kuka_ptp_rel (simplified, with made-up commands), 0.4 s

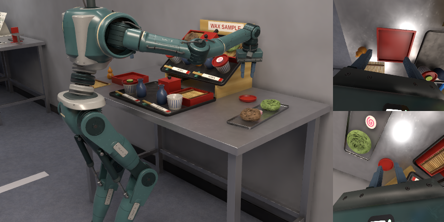R joints 72 37 -51 51 -109 94 127, 617 -349 159, 10 19 -98, -87 50 0, 32. L joints 83 81 -85 102 89 -88 21, 403 445 159, 0 0 -100, 1 -100 0, 88. Torso joints 428. Base. Camera -602 -1641 606, 49 81 -33, 85 -53 -3

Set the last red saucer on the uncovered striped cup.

R: PTP_REL {A1 -0.01, A2 0.03, A3 0.01, A4 0.08, A5 0.00, A6 0.02, A7 0.05}
SET_base({forward 26.3, left -25.5, turn_left 8.56})
